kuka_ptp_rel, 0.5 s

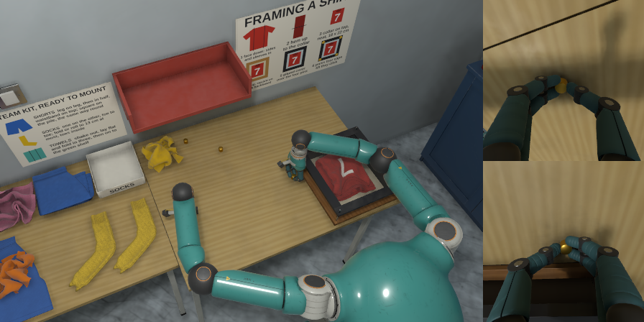R joints 122 31 -73 61 90 -93 55, 615 6 20, 0 1 -100, 100 3 0, 7, tips 0 -12 144, 12 11 145, -12 14 146. L joints 92 87 -52 76 -87 93 -7, 566 473 20, -1 0 -100, 94 -33 -1, 8, tips 0 12 143, 12 -12 145, -12 -13 145. Torso joints 289. Base. Camera -207 613 1491, 54 -24 -81, -40 -92 1

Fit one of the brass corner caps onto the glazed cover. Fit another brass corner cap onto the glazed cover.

R: PTP_REL {A1 3.66, A2 -0.32, A3 2.03, A4 -2.03, A5 1.36, A6 -4.14, A7 -0.56}
R: GRIP(0.0)
L: PTP_REL {A1 3.60, A2 1.06, A3 1.55, A4 2.39, A5 0.41, A6 4.69, A7 2.04}
L: GRIP(0.0)
